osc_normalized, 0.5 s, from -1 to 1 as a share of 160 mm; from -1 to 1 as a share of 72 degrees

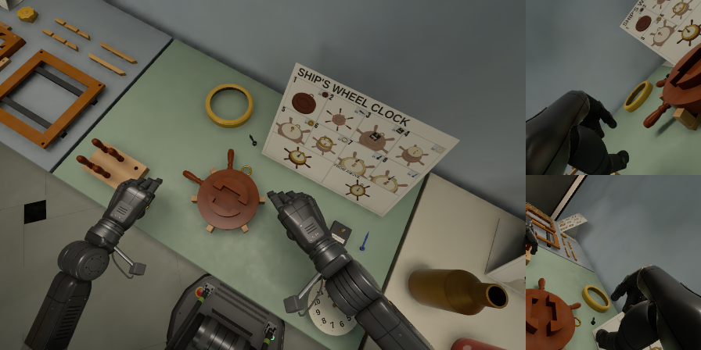R 423 72 205, 28 50 -82, 39 72 58, 29, tips 15 16 124, 15 77 126, 6 44 74, -10 40 66, -22 39 60. L 326 373 95, 59 18 -78, -80 10 -59, 21, tips 15 -22 124, 15 -72 125, 6 -43 74, -10 -40 66, -22 -39 59. Base. Camera 285 68 788, 30 11 -95, 49 -87 6

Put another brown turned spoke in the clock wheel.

[-0.001, -0.002, 0.001, 0.000, 0.000, 0.000, 0.39, 0.000, 0.000, 0.000, 0.000, 0.000, 0.000, 0.000, 0.000, 0.000, 0.000, 0.000, 0.000, 0.000, 0.000, 0.000, -0.158, 0.122, 0.045, 0.278, -0.014, 0.065, 0.57, 0.000, 0.000, 0.000, 0.000, 0.000, 0.000, 0.000, 0.000, 0.000, 0.000, 0.000, 0.000, 0.000, 0.000, 0.000, 0.000, 0.000, 0.000]
